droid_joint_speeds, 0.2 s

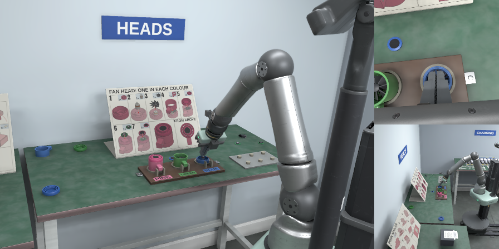R joints 10 18 -17 119 16 13 -11, 530 -229 59, 46 -24 -85, -46 -89 0, 1. Torso joints 381. Base. Camera -229 933 644, 56 -76 -32, -79 -61 6

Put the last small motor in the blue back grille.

[0.10, 0.07, 0.10, 0.02, 0.06, -0.09, -0.07, 1.00, 0.000, 0.000, 0.000, 0.00]
